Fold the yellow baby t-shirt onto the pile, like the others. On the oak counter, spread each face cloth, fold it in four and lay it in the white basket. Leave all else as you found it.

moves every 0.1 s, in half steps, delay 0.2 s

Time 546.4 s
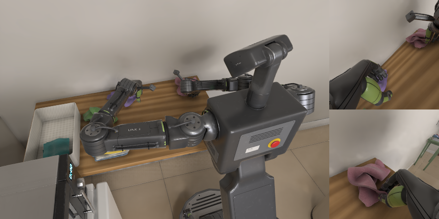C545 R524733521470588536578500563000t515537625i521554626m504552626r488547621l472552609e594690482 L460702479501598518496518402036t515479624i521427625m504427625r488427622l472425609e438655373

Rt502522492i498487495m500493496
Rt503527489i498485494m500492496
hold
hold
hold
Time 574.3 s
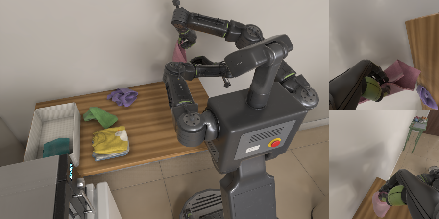C545 R514651522460582541589526536000t514539626i521552626m503550625r488547621l473548609e581624476 L528691517405531507493500400007t515466624i521442625m504446626r488447622l472445609e504656461

Lt500495500i500505499
Lt500494500i500506499
Lt500496500i500506499
Lt500495498i500503499
Lt501486495i499507497m501505497
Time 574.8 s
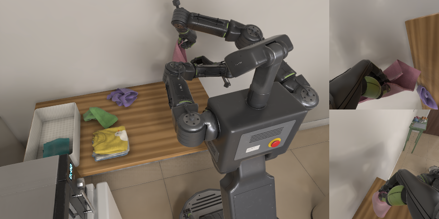C545 R514651522460582541589526536000t514539626i521552626m503550625r488547621l473548609e581624476 L528691517405531507493500400000t515464625i521447626m504451627r488452622l472451609e504656461

Lt502478492i499510496m501506496
Lt502473490i499511495m501507496
hold
hold
hold
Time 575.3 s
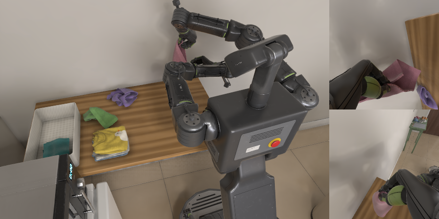C545 R514651522460582541589526536000t514539626i521552626m503550625r488547621l473548609e581624476 L528691517405531507493500400000t515465625i522451625m504452626r488453622l472451609e504656461

hold
hold
hold
hold
hold
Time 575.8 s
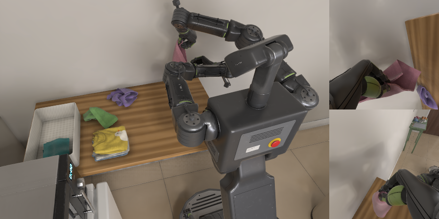C545 R514651522460582541589526536000t514539626i521552626m503550625r488547621l473548609e581624476 L528691517405531507493500400000t515463625i522449626m505452626r488453622l472451609e504656461

hold
hold
hold
hold
hold
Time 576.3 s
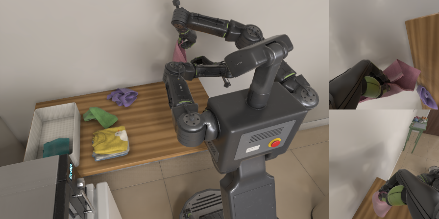C545 R514651522460582541589526536000t514539626i521552626m503550625r488547621l473548609e581624476 L528691517405531507493500400000t515463625i522449626m505452626r488453622l472451609e504656461

hold
hold
hold
R502498501499492497500 L500496488499512497500e476508497
R500498504499482494500 L500494481499524497500e456506492
R499498506499480494500 L496492479498528496500
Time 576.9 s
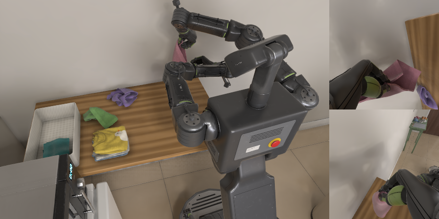C545 R514651522460582541589526536000t514539626i521552626m503550625r488547621l473548609e581624476 L528691517405531507493500400000t515463625i522449626m505452626r488453622l472451609e504656461

R499498506500480496500 L496492479499526494500
R501498506500480496500 L495492481499526494500
R501498506500480493500 L494490480499526494500
R501500506500480493500 L494490480498526496500
R500500504499480494500 L491490480498526496500
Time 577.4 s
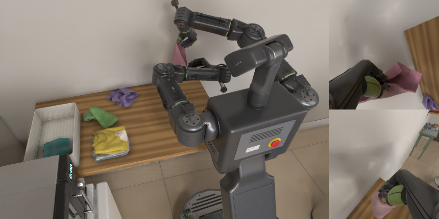C545 R513651524457584533583522552000t514539626i521552626m503549625r488547621l473548609e585624478 L527690513411535529468499405000t515463625i522449626m505452626r488453622l472451609e491655458

R501500503499480494500 L490490482499526494500
R502500501501480494500 L489490484499528494500
R503500502501480494500 L489490484498528496500
R505500503501480494500 L489490484497526498500
R506500501501480494500 L486490484494526499500
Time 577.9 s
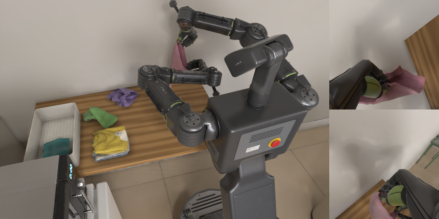C545 R513652526457587525574518565000t514539626i521552626m503549625r488547621l473548609e588624480 L525688509422540548447500415000t515462625i523448626m505452626r488453622l472451609e475653451

R510500504500480496500e516496508 L483490485491526499500
R510502504499480494500 L482488484491526499500
R510502504501480494500 L482486484492526498500
R508502502501480494500 L482486484492526498500
R510502504501480494500 L479486485491526499500
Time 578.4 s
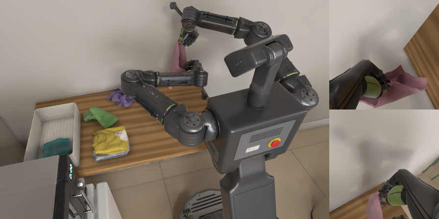C545 R514653527458589517559513580000t514539626i521552626m503549625r488547621l473548609e593624482 L521685505439545565426496433000t515462625i523448626m505451626r488453622l472451609e460650438

R510504504501480494500 L477488484491526499500
R508504502501480494500 L476488485491526499500
R507504500501480494500 L476488485491526499500
R506504499501480494500 L475486487492526498500
R504504498501480494500 L475486487492526498500
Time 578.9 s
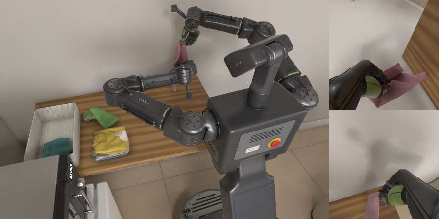C545 R516654528461592511543508590000t514539626i521552626m503549625r488547621l473548609e598625484 L515683502457551575411492454000t515462625i523448626m505451626r488453622l472451609e447647421

R502504497503480495500 L474488489491526499500
R503504495503480495500 L474488489489526503500
R506506494503480495500 L475486492488524504500
R507506493505480496500 L475486492489524507500
R505506491506480494500 L474488493488524509500
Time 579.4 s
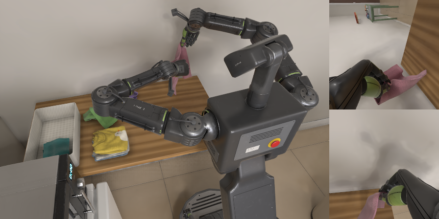C545 R516656527465594506525504597000t514539626i521552626m503549625r488547621l473548609e601627486 L508680499477558578403490478000t515462625i523448626m505451626r488453622l472451609e442642405

R504506490504480493500e511500502 L472488492485524509500
R503508488503480495500 L470486491486524508500
R505508489503480495500 L470486491486524508500
R507508488503480495500 L471488494488524509500e504494509
R506508487503480495500 L472488497488524509500e504492512
